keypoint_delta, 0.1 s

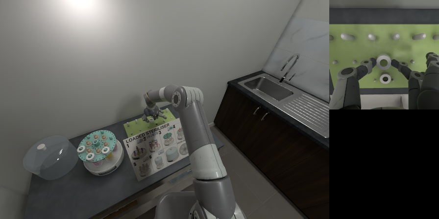R -109 827 720, -7 98 17, 91 0 41, 38, tips 0 -33 176, 30 114 166, 0 29 178, -30 114 165. Base. Camera 906, 0 70 71, 100 0 0

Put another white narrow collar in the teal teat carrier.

R467473478512500502482500495t500504499i500492505m500493498r500492505 B500500500
